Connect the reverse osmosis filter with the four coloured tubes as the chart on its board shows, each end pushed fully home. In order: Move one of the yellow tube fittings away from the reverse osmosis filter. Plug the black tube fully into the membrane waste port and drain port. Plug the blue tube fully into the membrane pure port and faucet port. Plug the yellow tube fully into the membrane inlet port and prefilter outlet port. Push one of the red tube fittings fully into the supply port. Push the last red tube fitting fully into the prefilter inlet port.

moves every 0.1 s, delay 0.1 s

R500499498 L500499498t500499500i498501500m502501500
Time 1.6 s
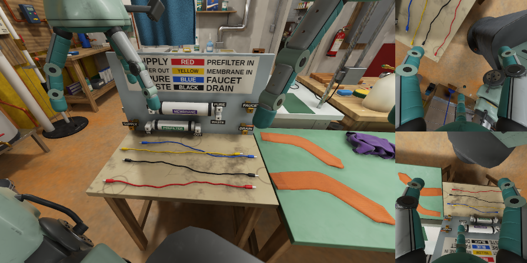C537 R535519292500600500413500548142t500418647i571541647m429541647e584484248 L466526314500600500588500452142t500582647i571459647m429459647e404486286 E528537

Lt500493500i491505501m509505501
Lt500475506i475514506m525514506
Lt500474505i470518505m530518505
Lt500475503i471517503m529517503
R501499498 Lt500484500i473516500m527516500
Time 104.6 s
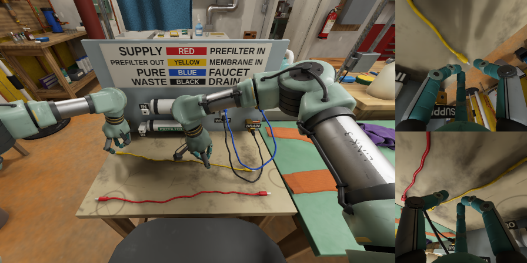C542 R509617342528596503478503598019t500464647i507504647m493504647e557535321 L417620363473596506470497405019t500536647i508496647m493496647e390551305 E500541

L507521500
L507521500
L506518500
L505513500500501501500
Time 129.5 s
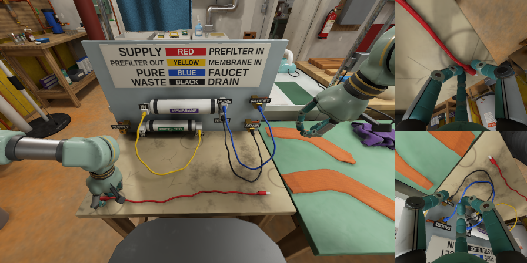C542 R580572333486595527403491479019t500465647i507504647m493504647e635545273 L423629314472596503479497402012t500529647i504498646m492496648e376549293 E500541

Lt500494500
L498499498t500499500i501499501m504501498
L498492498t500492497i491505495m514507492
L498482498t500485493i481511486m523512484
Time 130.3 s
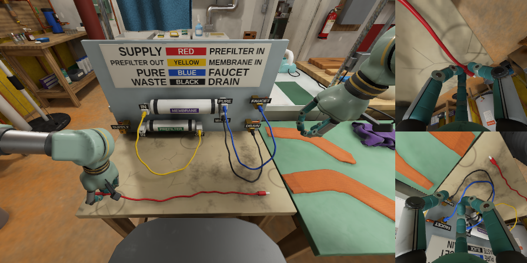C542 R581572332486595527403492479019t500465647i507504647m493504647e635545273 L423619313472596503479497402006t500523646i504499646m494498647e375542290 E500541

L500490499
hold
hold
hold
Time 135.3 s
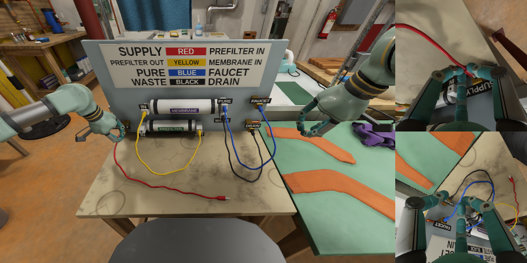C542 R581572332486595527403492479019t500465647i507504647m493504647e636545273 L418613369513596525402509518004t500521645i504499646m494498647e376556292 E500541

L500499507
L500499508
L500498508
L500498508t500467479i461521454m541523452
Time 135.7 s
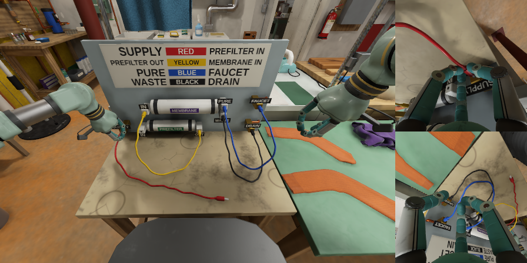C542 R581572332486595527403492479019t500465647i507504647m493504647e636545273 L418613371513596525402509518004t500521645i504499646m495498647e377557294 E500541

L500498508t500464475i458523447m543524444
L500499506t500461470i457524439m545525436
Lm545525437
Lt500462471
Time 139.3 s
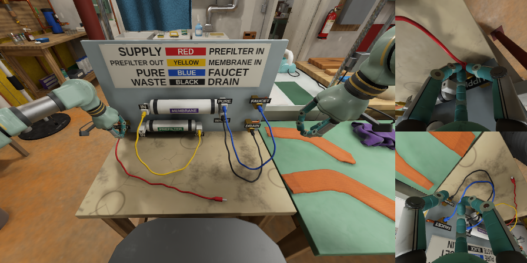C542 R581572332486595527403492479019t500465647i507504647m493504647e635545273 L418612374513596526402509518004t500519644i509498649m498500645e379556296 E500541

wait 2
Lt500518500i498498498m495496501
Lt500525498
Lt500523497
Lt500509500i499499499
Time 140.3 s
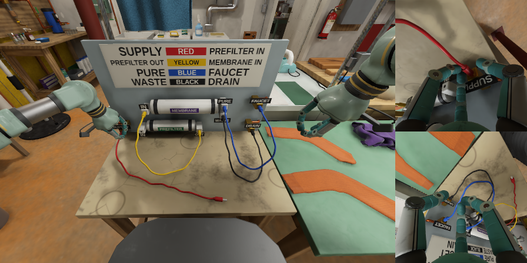C542 R581572332486595527403492479019t500465647i507504647m493504647e636545273 L418613374513596525402509518021t500538646i508496647m493496647e379557296 E500541

hold
hold
L499484493
L500471485500502500500
L508462472501508500500
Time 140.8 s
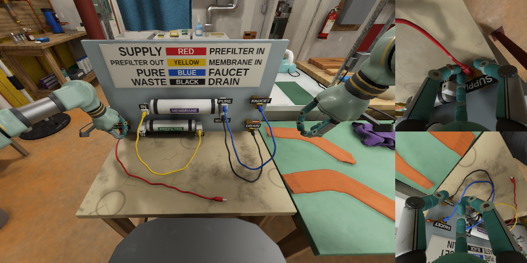C542 R581572332486595527403492479019t500465647i507504647m493504647e636545273 L418611373513596525402509518019t500536646i508496647m493496647e378555294 E500541

L518465461501514500500
L528472454501520500500
L533477453501523501500
L535482453501524501500
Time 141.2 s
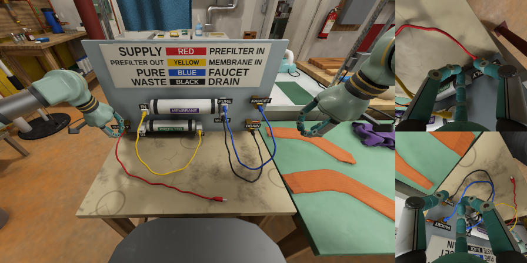C542 R581572332486595527403492479019t500465647i507504647m493504647e636545273 L424600361517595524406508533019t500536646i508496647m493496647e373551289 E500541

L537483454501524501500
L540486455501524501500
L545488458501524501500
L550490460501524501500e509490512
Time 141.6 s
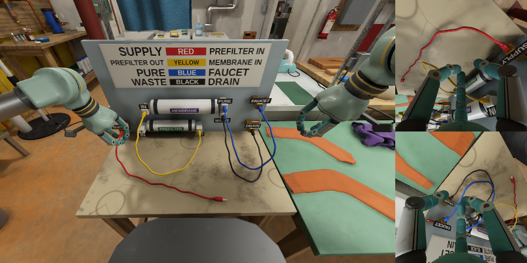C542 R581572332486595527403492479019t500465647i507504647m493504647e636545273 L437595345522595521419506558019t500536646i508496647m493496647e372549287 E500541

L553492462501524500500
L556493464501525500500
L558495465501525500500
L560496466501524501500
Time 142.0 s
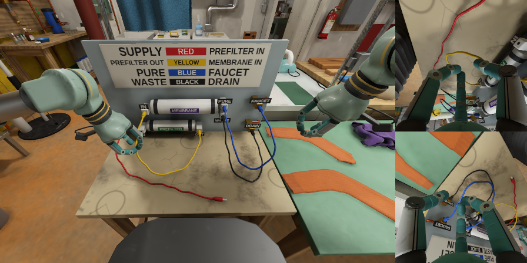C542 R581572332486595527403492479019t500465647i507504647m493504647e635545273 L455592333526595515438504579019t500536646i508496647m493496647e378545294 E500541

L561496467502523501500
L561497467502523501500
L561497468502524500500
L561497467501524500500
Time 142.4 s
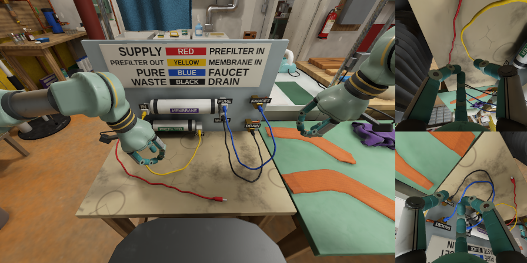C542 R580572332486595527403492479019t500465647i507504647m493504647e635545273 L475591321528596510462502592019t500536646i508496647m493496647e391542306 E500541

L561498468501524500500
L560501468501524501500
L558505470502524501500
L555512473502524500500
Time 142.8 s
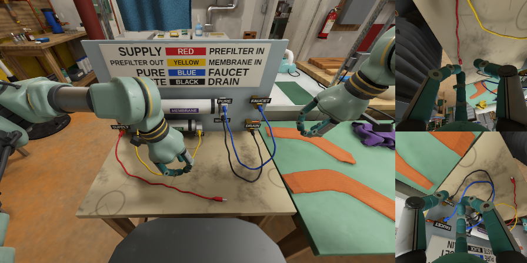C542 R580572332486595527403492479019t500465647i507504647m493504647e635545273 L495591310529596503489500599019t500536646i508496647m493496647e412540317 E500541

L550520478502523500500
L539532485501521500500
L527542493501519500500
L516547499501515500500e518553506
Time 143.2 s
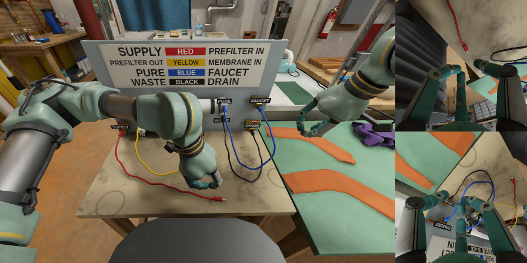C542 R580572332486595527403491479019t500465647i507504647m493504647e635545273 L511599303528596497516498599019t500536646i508496647m492496647e428549323 E500541

L510545502501513500500e511552502
L507538503501510500500
L506530502501508500500
L504523501501506500500
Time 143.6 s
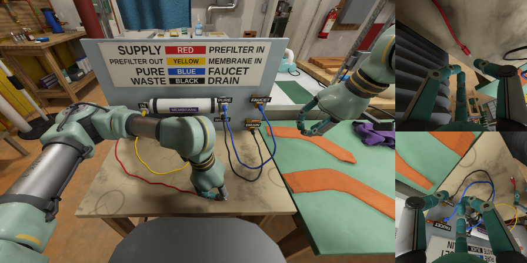C542 R580572332486595527403492479019t500465647i507504647m493504647e635545273 L515614304527596494530498595019t500536646i508496647m493496647e432564323 E500541

L502517500501504500500
L501509500
hold
hold
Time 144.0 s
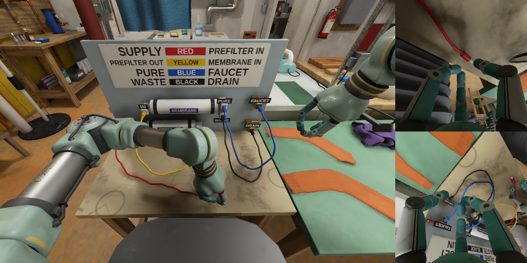C542 R580572332486595527403491479019t500465647i507504647m493504647e635545273 L516620304527596493535497594019t500536646i508496647m492496647e433568323 E500541

L499499499
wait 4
L497511501500501500500
L495522502
L494528502
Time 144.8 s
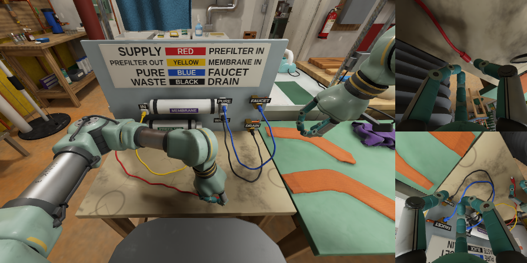C542 R580572332486595527403491479019t500465647i507504647m493504647e635545273 L516622305527596493535497594019t500536646i508496647m492496647e432571323 E500541

L495524502500501499500
L497514501
hold
Li502499502
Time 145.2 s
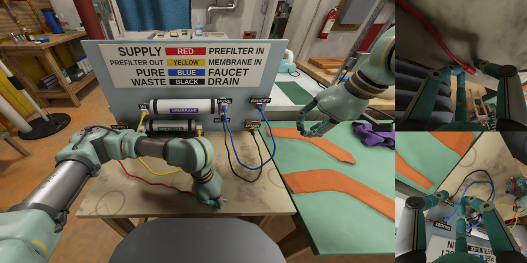C542 R580572332486595527403492479019t500465647i507504647m493504647e635545273 L515629305527596492536497593018t500536646i505497645m492496647e430576321 E500541

Li504498504
Lt500499500i506497505
Li508496506
Lt500495500i499501501m505503499
L500503499
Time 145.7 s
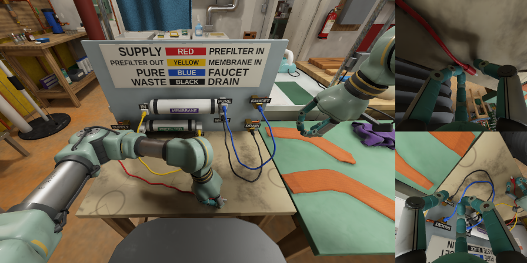C542 R580572332486595527403492479019t500465647i507504647m493504647e635545273 L515629306527596493536497593017t500534646i504497646m491495647e430576321 E500541

Lt500495500
Lt500495500
Lt500495500
Lt500495500
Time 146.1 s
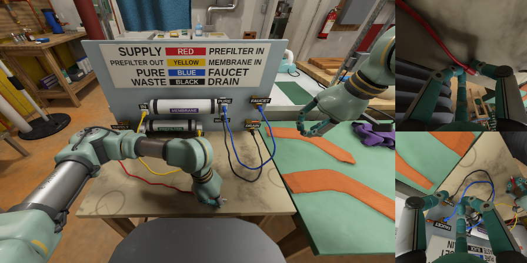C542 R580572332486595527403491479019t500465647i507504647m493504647e635545273 L515629306527596493536497593012t500529647i503498646m491497648e430576321 E500541

Lt500495500
Lt500495500
L499499498t500495498i496503497m509503495
L499492498t500488495i486509490m519509488
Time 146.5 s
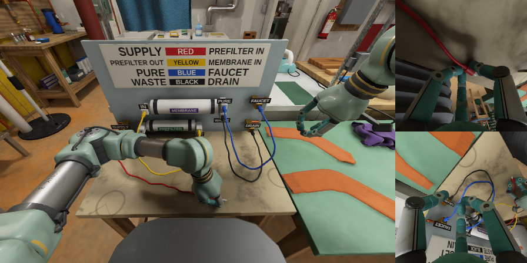C542 R580572332486595527403491479019t500465647i507504647m493504647e635545273 L515629306527596493536496593010t500526647i503498646m491497648e430576321 E500541

L499482498t500481491i478513482m528514479
L499471499m526513481
L499468499t500488495i481509487m521509486
L499472499t500493498i486506492m516506491e502481503
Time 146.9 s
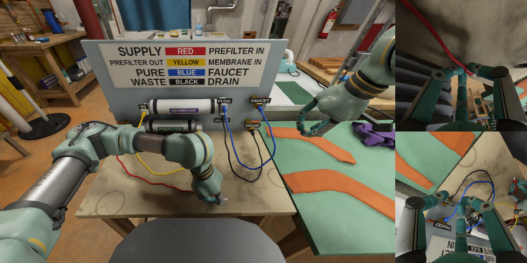C542 R580572332486595527403491479019t500465647i507504647m493504647e635545273 L515622305527596493536497593006t500522645i504500645m494499647e430570322 E500541

L500481499t500497499i492503496m511503495
Lt500498500i493502497m510503496
L499496499t500501501i491500497m512502495
L499498499t500499500i489501495m513502494
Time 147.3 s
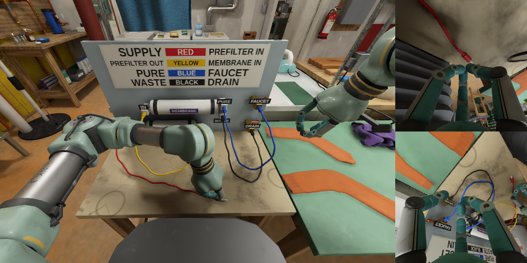C542 R580573332486595527403491479019t500465647i507504647m493504647e635545273 L515618305527596492536497593005t500519645i505502646m493501647e431567323 E500541

Lt500499502i495498501m507499500
Lt500499502i499496501m503497500
Lt500499502i499496500m503497499
Lt500509501i504494501m497495500
Lt500510500i503496500m498497500
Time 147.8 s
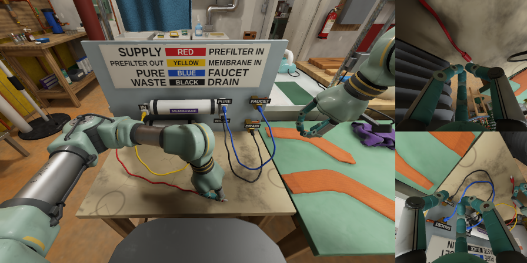C542 R580573332486595527403491479019t500465647i507504647m493504647e635545273 L515618305527596492536497593005t500518647i506499648m493498649e431567323 E500541

Lt500510500i501498499m500499499
Lt500511500m502501498
hold
hold
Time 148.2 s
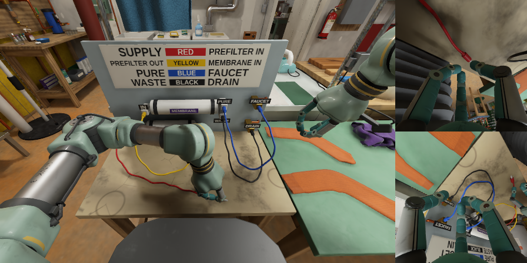C542 R580573332486595527403491479019t500465647i507504647m493504647e635545273 L515618305527596492536497593016t500532647i507496647m492496648e431567323 E500541

hold
hold
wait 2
L502509499500502500500
L504519499500504501500
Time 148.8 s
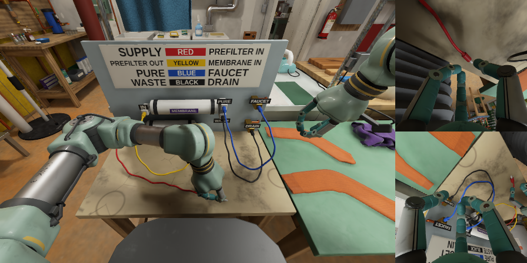C542 R580573332486595527403491479019t500465647i507504647m493504647e635545273 L515618306527596492537497593019t500535647i507496647m493496647e431568323 E500541

L504528499500505501500
L502528500500505500500
L499524500
L498518501
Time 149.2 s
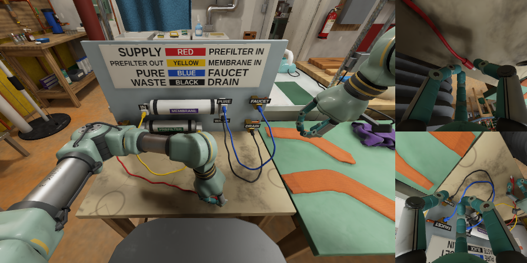C542 R580573332486595527403491479019t500465647i507504647m493504647e635545273 L516627306526596491542498591019t500535647i507496647m493496647e432576322 E500541

L498510500
Li500499500
Li503498502
Lt500500499i505497503
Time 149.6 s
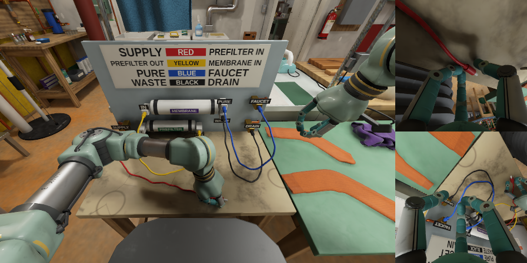C542 R580573332486595527403492479019t500465647i507504647m493504647e635546273 L516629306527596491542497591017t500535647i505497645m492496647e431577321 E500541

L499503499i507496504
hold
Lt500496500i499501501m505502499
Li499501502
hold
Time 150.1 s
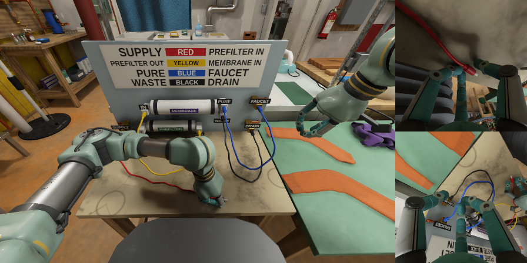C542 R580573332486595527403491479019t500465647i507504647m493504647e635546273 L516629306526596491542497591016t500534646i504497645m492497648e431577321 E500541

Lt500496501
Lt500496501
Lt500496500
Lt500494500
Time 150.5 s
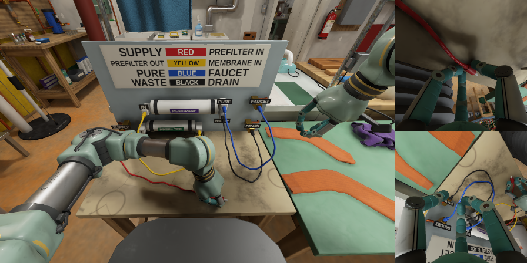C542 R580573332486595527403492479019t500465647i507504647m493504647e635546273 L516629306527596491542497591012t500529647i503498646m491497648e431577321 E500541

Lt500494500
L500500499t500499500m505501498
L500493498t500492497i490506494m515507492
L500483498t500484493i481512485m525512483
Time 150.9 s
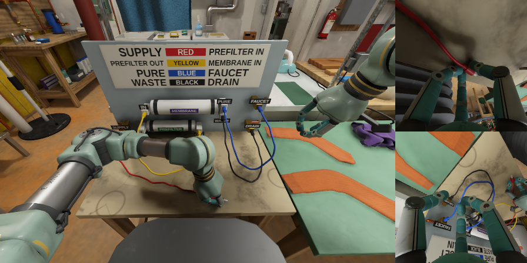C542 R580573332486595527403491479019t500465647i507504647m493504647e635546273 L516629306527596491542497591011t500527647i503498646m491497649e431577321 E500541

L499472499t500479489i475514478m531515475
L499468499t500486493i480510485m523510483
L499472499t500486494i480510486m523510484
L499481499t500487495
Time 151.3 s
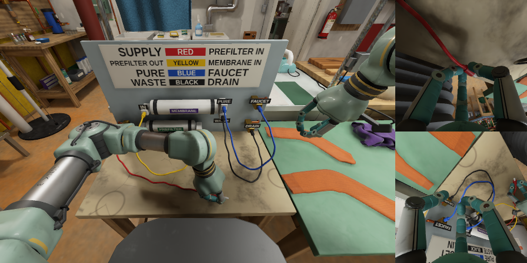C542 R580573332486595527403491479019t500465647i507504647m493504647e635545273 L516621306526596491542497591007t500524645i503499646m493499647e432569323 E500541

hold
hold
hold
hold
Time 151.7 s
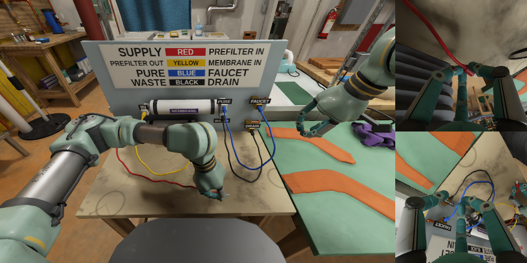C542 R580573332486595527403491479019t500465647i507504647m493504647e635545273 L516618306526596491542497591007t500524646i504499646m493499647e432567323 E500541

hold
L493487503499495500500t500478489i471515475m532515473
L486475508498489499500t500470483i464520462m540520460
L478461514497482498500t500469482i463520461m540520458e472473497
L473456516496479498500
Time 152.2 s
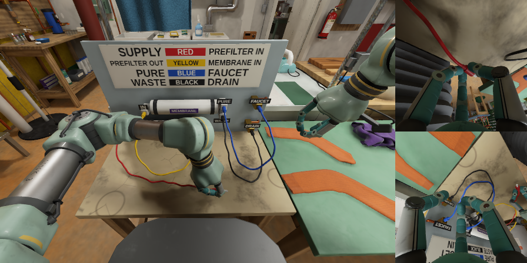C542 R580572332486595527403491479019t500465647i507504647m493504647e635545273 L513611308528596492533499595005t500523645i503499646m494500647e427561323 E500541

L466458517495477497500i464520461
L461462517495477497500
L454471517495476497500
L448479516495476498500
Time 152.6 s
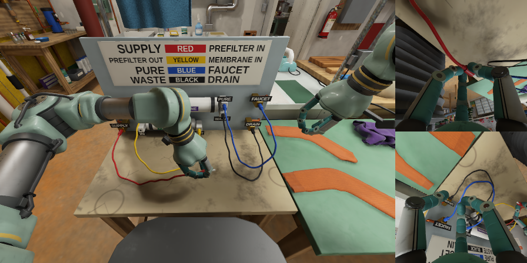C542 R580570332486595527403491479019t500465647i507504647m493504647e635544273 L501596315533594495506504600005t500523645i503499646m493500647e412550319 E500541

L443486516495476498500
L441490515495476498500
L439493514495476497500
L438494514495476497500
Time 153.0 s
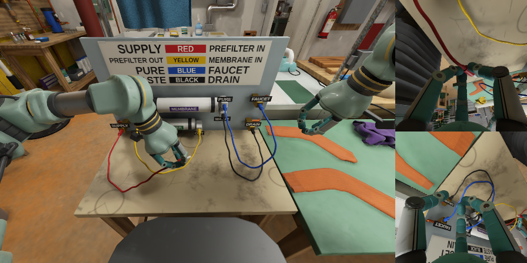C542 R580570332486595527403491479019t500465647i507504647m493504647e635544273 L482593321536593499478510597005t500522645i503499646m493500647e393548308 E500541

L437495514495477497500
L437496514495477498500
L438497515495476498500
L439498516495476498500
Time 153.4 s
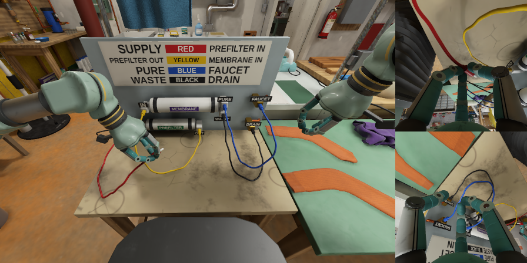C542 R581570332486595527403491479019t500465647i507504647m493504647e635544273 L462591327539592504453516587005t500522645i503499646m493500647e377549293 E500541

L442499517495476498500
L445501519495476498500
L451504521495476498500
L456507524495476498500
